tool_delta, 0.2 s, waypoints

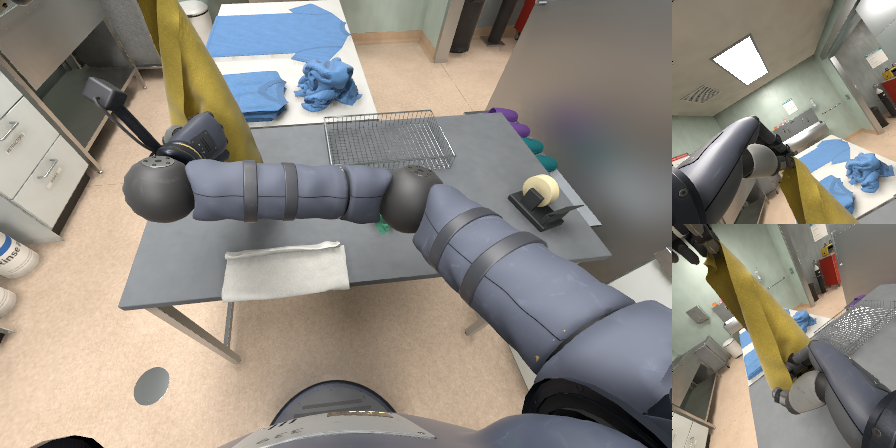R -267 304 412, -70 42 58, 64 0 77, 11, tips 15 33 124, 21 58 126, 4 60 125, -13 58 122, -28 61 110. L -240 99 474, 12 66 74, 2 75 -67, 0, tips 16 -41 126, 22 -54 127, 4 -49 125, -13 -47 122, -28 -49 110. Base. Head -6 54. Camera 1440, 0 81 58, 100 0 0

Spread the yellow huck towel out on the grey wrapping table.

R500501500500500501489t500506500i500490499m500492500r500491500l500490500 L500499500t504460480i497525488m501509495r500500500l500499500 B500500500 E499500
